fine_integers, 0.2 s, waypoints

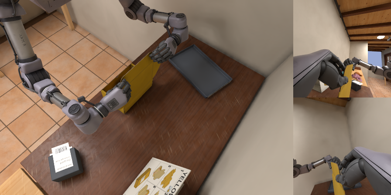R 463 -111 1086, -34 86 -39, 57 52 64, 11, tips 16 30 124, 21 58 126, 5 53 125, -11 50 122, -29 52 110. L 463 98 1084, -36 -85 -39, -56 53 -64, 10, tips 16 -32 124, 22 -63 125, 5 -53 124, -11 -53 122, -30 -54 109. Base. Camera 798 -416 1769, -27 40 -87, 78 62 5
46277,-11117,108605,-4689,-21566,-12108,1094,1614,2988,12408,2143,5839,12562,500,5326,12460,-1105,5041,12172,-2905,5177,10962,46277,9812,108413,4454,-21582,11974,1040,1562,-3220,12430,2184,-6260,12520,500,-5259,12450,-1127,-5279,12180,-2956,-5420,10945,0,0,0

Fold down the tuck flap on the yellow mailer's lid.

45396,-11046,108375,-3992,-22661,-12734,0,1515,3901,12156,2044,5185,12384,500,5209,12408,-1112,5014,12174,-2932,5146,10955,45432,9786,108186,3760,-22687,12581,0,1564,-4023,12178,2185,-5713,12370,500,-5202,12448,-1155,-5295,12179,-2970,-5387,10945,7,-9,0
